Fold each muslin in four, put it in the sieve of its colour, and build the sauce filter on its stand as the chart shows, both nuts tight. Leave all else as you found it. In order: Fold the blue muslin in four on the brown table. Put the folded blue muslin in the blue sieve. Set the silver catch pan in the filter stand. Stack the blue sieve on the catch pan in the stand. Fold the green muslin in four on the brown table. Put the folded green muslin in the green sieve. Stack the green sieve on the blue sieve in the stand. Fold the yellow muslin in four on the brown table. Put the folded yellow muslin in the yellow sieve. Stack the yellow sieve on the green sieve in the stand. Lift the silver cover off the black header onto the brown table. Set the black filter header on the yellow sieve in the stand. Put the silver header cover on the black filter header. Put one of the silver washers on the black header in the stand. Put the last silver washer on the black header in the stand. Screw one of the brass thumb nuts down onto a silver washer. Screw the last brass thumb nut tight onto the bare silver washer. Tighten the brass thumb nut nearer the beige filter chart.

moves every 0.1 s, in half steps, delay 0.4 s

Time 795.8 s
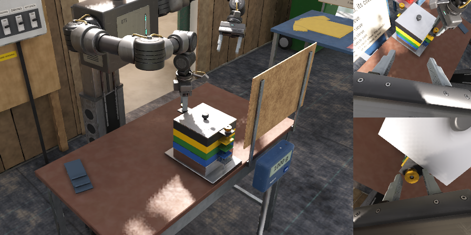C534 R507709581501600500515500401045e476626531 L555665626478571433405500532071e563619735

R499500498500366500500
R500498500499368498500
R500500500499368498500
R500500500499368498500
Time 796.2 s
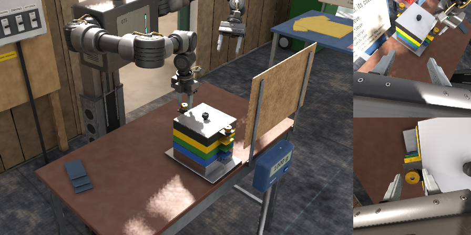C534 R508709581501600501583500444045e476624532 L555665626478571433405500532071e563619735

R500500500500370500500
R498498501502368499500
R497500499502366499500
R499500498501368497500
